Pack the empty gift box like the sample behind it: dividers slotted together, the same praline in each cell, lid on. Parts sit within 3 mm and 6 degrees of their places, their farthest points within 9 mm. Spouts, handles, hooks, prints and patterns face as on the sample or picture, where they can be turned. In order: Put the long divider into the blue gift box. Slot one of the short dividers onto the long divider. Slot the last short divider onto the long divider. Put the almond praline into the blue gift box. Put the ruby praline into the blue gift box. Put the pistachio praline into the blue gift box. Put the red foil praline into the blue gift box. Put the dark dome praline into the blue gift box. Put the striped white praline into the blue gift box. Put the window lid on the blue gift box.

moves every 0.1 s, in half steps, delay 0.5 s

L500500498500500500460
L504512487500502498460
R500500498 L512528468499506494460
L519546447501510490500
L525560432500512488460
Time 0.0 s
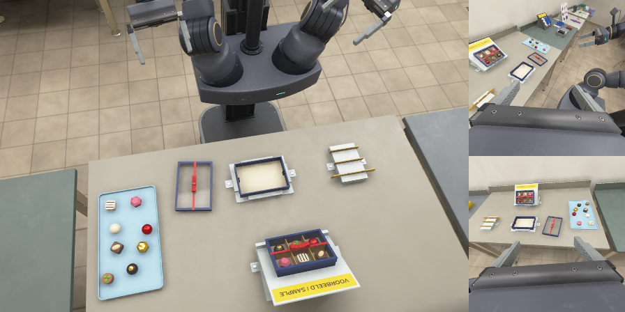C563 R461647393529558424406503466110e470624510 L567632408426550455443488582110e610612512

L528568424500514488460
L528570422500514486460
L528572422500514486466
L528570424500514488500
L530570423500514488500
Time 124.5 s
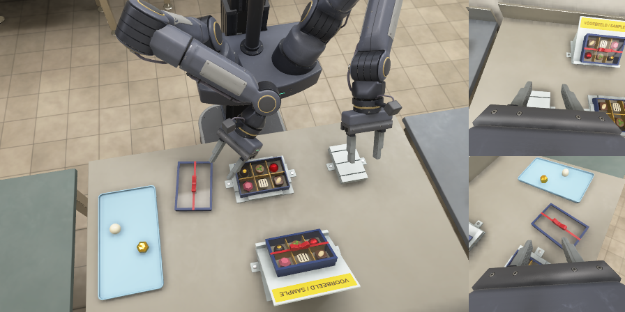C563 R494693337452575455432501573060e454617386 L589678339512574434402499481060e596596445

R465502493500536500500
R467502492500536498500e496518486
R467502494500536498500
R471506496500530500500e505510489
R477512497500524500500e513502494
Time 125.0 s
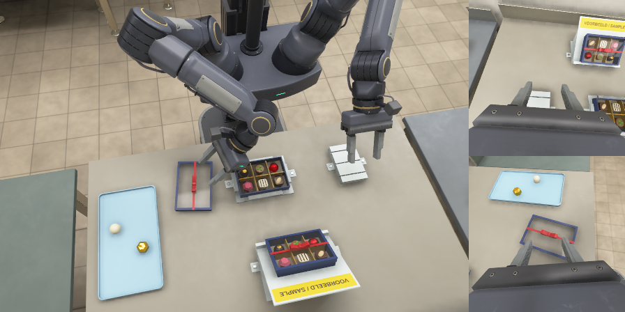C563 R485694335440576475461500592060e455620383 L589678339512574434402499481060e597596445

R488518498500516500500e511504492
R494518499500508500500
R498512502
hold
R500498502
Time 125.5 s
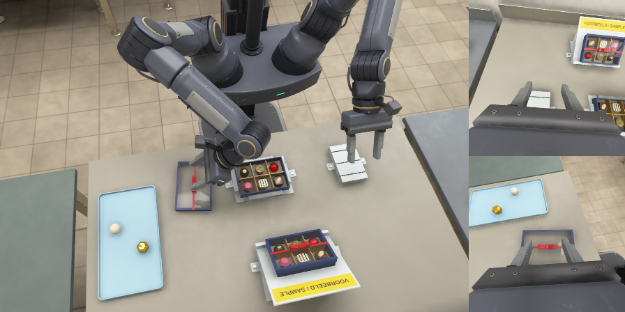C563 R476695333436576495492500600060e455623381 L589678339512574434402500481060e597596445

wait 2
R500508502
R500520502
R500526502
R501526504
R501522504
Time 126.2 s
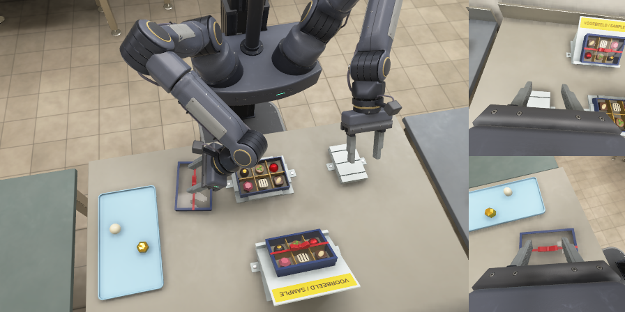C563 R475699332436576499498500600060e456624379 L589678339512574434402500481060e597596445

R500516502500498500496
R500510500
R500506502
hold
R500498502498500500496
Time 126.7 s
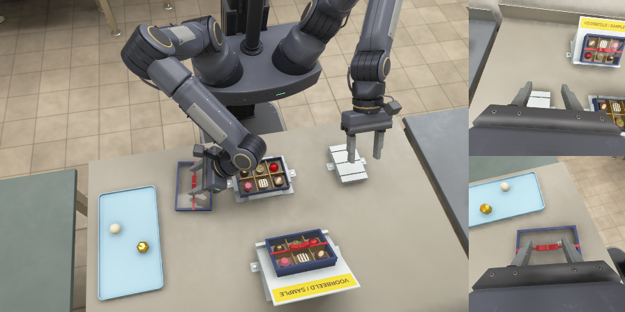C563 R475704333436576499498500600060e456626377 L589678339512574434402500481060e597596445

hold
R500498502500500500496
hold
R500500502500500500496
hold
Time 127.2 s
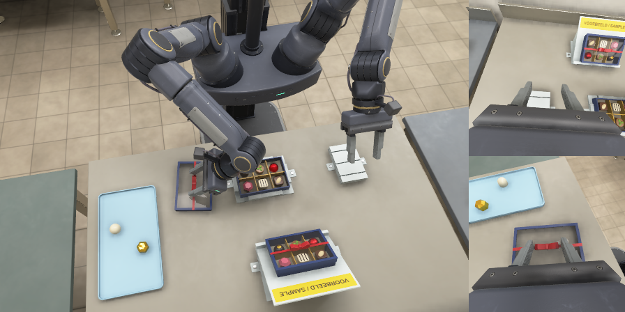C563 R475707333436576498497500600056e457628377 L589678339512574434402500481060e597596445

R500500502500500500496
R500500502500500500505
R500496502
R500482502
R500462502
R502444502500498500500
R506434503500494500500
R515442504500482500500
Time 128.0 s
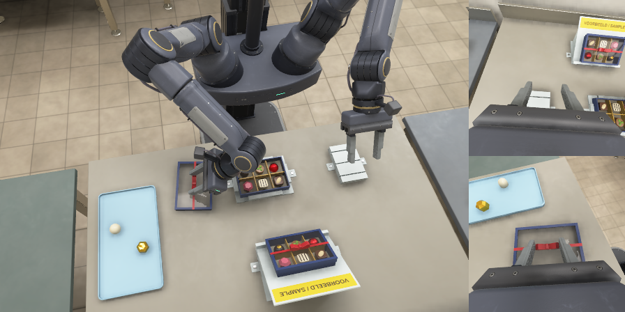C563 R475707333435576498497500600048e457628377 L589678339512574434402500481060e596596445

R527458505500472500500
R535476503500466500500e500488512
R535490503500462500500e497494508
R535496503500460500500
R537496505500462500500
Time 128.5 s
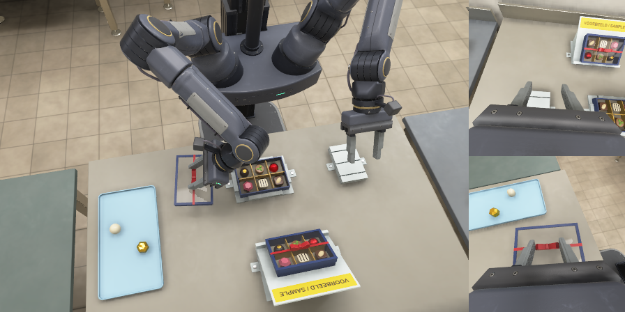C563 R476694333436577495493500600048e457622381 L589678339512574434402500481060e597596445

R537496505500462500500
R539496505500462500500
R539498505500462500500
R539498505500462500500
R539498505500462498500
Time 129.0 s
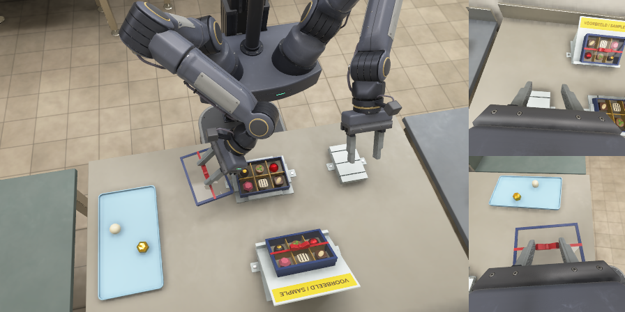C563 R485690333441577474460500592048e456618385 L589678339512574434402500481060e597596445

R539498505500462498500
R537498505500462500500e490498503
R537500505500462500500e488500504
R539500507500462500500e491500505
R539500507498462498500
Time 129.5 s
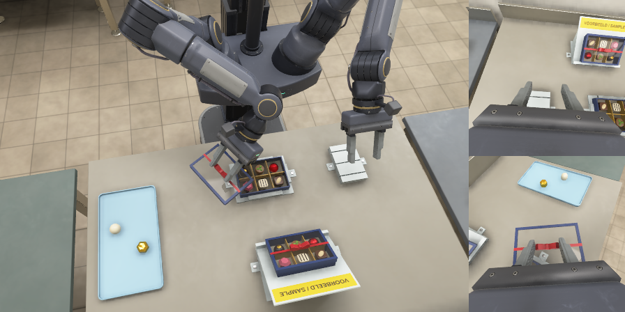C563 R497690334456577453427500568048e456615389 L589678339512574434402499481060e597596445

R539500507498462498500
R537500507500462500500
R539500507500462500500
R539502507500462500500
R540502509500462500500
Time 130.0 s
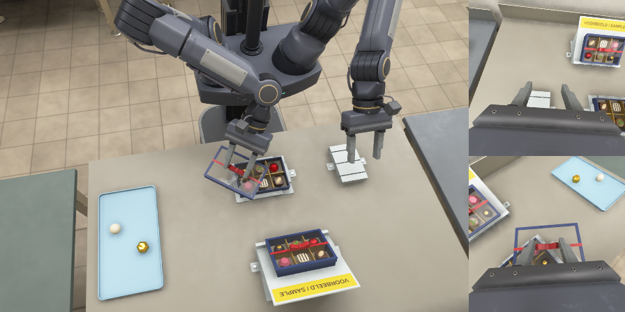C563 R507690335474577441409500541048e454614390 L589678339512574434402500481060e597596445

R540502509500462498500
R535506507500466498500e487512492
R527512507500472500500
R517518506500482500500
R509520505500490500500
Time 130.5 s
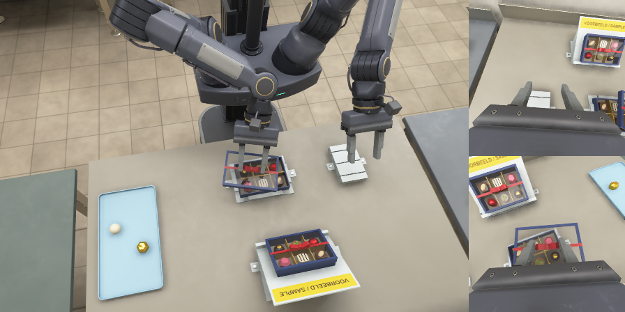C563 R519691336498576436400500503048e451614392 L589678339512574434402499481060e597596445

R504512503
hold
hold
hold
hold
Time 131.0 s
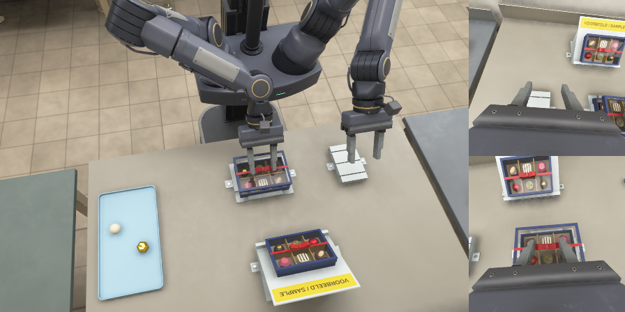C563 R525694337513576437402500481048e449616390 L589678339512574434402500481060e596596444

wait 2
R500504502
R498508502502500500500
R498510502
R500508502
R500508502
R500506502
R500506502
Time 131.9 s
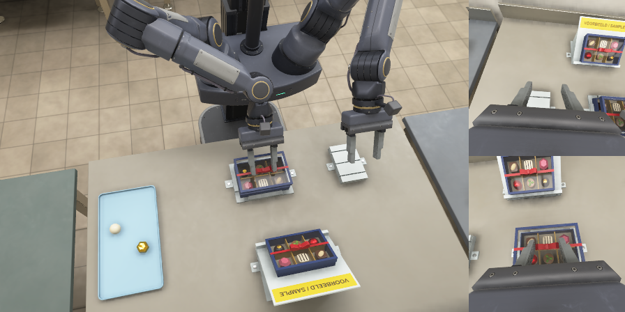C563 R526695337513576437402500480048e449617389 L589678339512574434402499481060e596596444

R498506502
R498506502
R500506502
hold
hold
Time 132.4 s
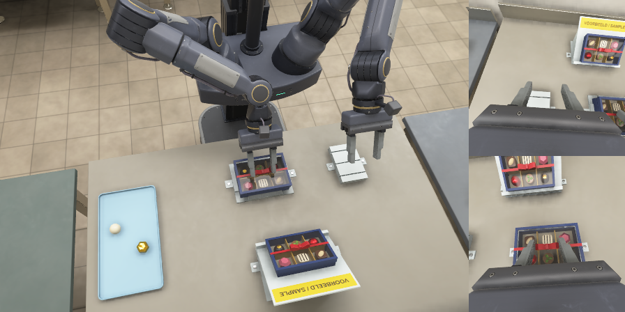C563 R526698337513577438402501480048e449618388 L589678339512574434402499481060e596596444

hold
R498502502
R498508502
R498512502
R500514502
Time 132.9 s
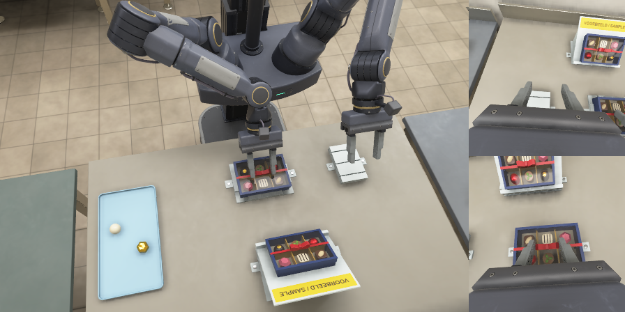C563 R526700337513577438402501480049e449619387 L589678339512574434402499481060e596596444

R500516502
R498516502
R498520502
R498524502502500502505
R498528502
R498532502
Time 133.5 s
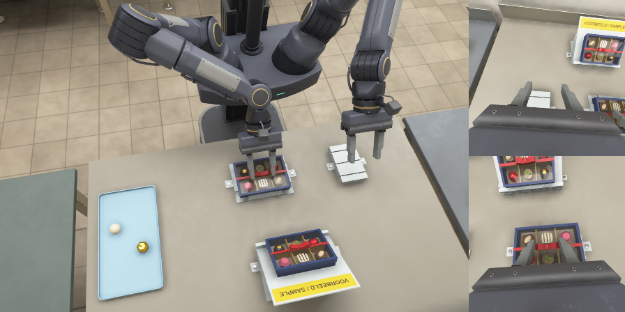C563 R526702337513577437402500480049e450620386 L589678339512574434402499481060e596596444

R498534502
R498536502
hold
hold
R498526502508500501490
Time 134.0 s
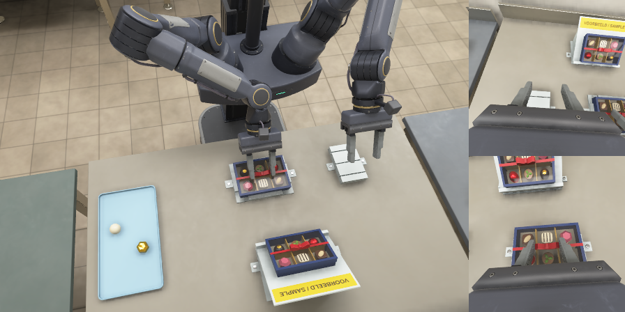C563 R526703337513575435402500480049e450620385 L589678339512574434402499481060e596596444

R498518502
R498510502
R498506502506500499515
R498504502
R498504502504500499500
hold
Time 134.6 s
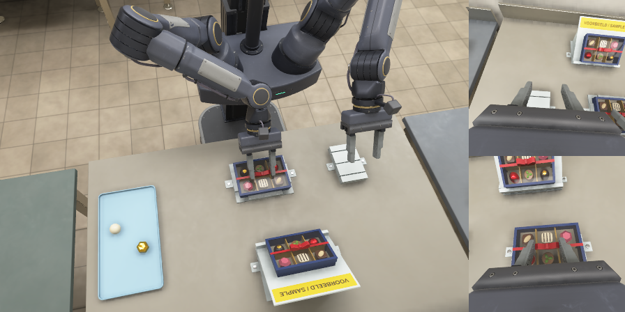C563 R526703337513575435402500480049e450620385 L589678339512574434402499481060e596596444

hold
hold
hold
R496504501
R496502501
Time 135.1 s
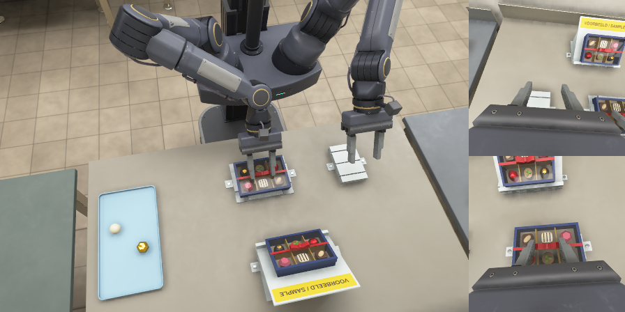C563 R526702337513576437402500480049e450620385 L589678339512574434402499481060e597596444

R496490501
R496476501
R497456504
R493446511500500500521
R483438522
R472438536e473460570
R466442545e473458584
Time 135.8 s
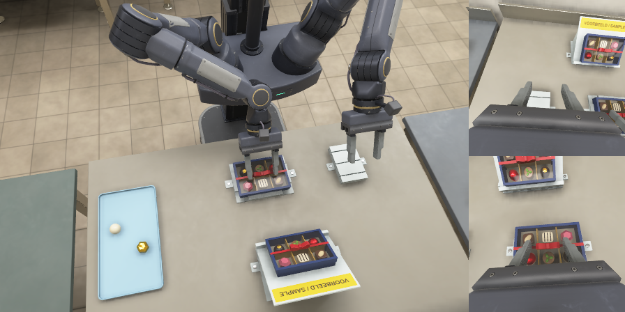C563 R525702337513577438402500480064e450619386 L589678339512574434402499481060e597596444

R462448547e479456598
R471460538
R481474527
R490486513
hold
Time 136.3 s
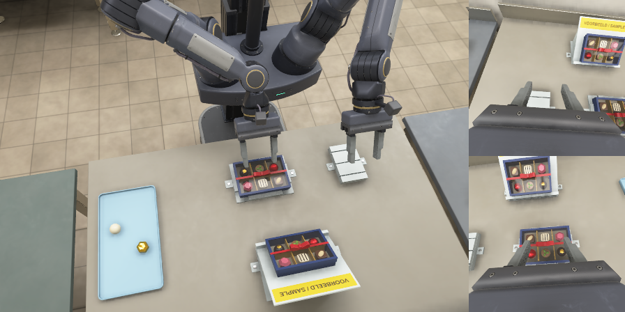C563 R522687342513577438402501480075e446610400 L589678339512574434402499481060e596596445

R500500502
hold
hold
hold
hold
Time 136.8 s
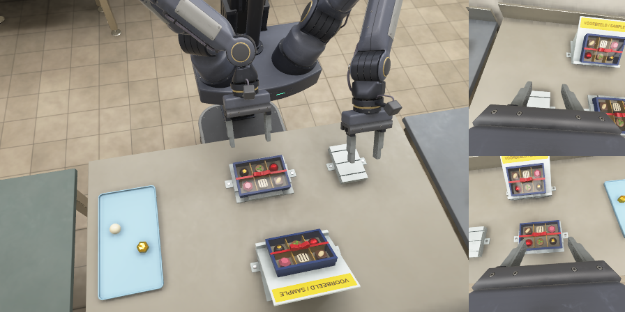C563 R515678350513577438402501480085e444601420 L589678339512574434402499481060e597596444

hold
hold
hold
hold
hold
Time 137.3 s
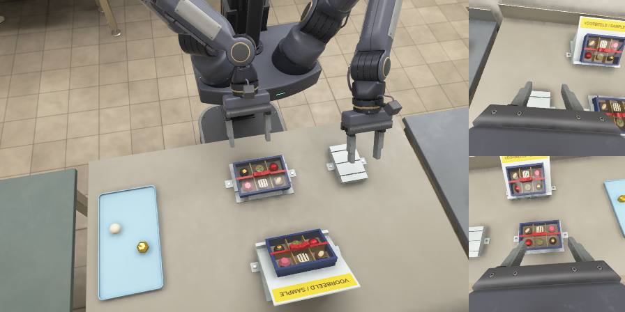C563 R515678350513577438402501480085e444601420 L589678339512574434402499481060e597596444

hold
hold
hold
hold
hold
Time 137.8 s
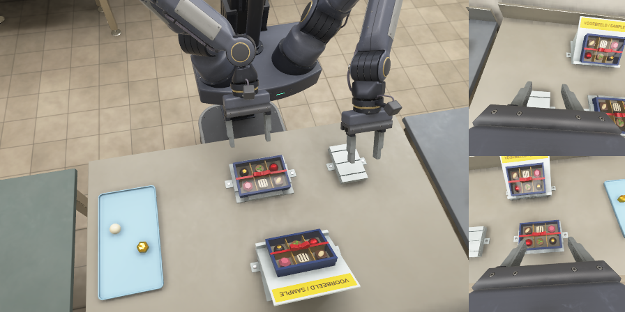C563 R515678350513577438402501480085e444601420 L589678339512574434402499481060e597596444

done
